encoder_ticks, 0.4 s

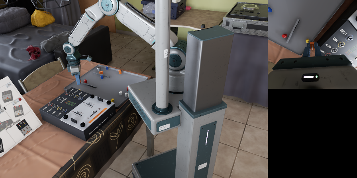R joints -44 50 6 88 -7 42 -25, 454 425 104, 1 0 -100, -98 22 -1, 13. Torso joints 548. Base. Camera -800 528 842, 78 -28 -56, -37 -93 -6
1553,2619,2112,3050,1969,2522,1763,13,548,0,0,2048

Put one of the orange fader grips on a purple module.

1507,2524,2172,3241,1894,2438,1662,0,548,0,0,2048
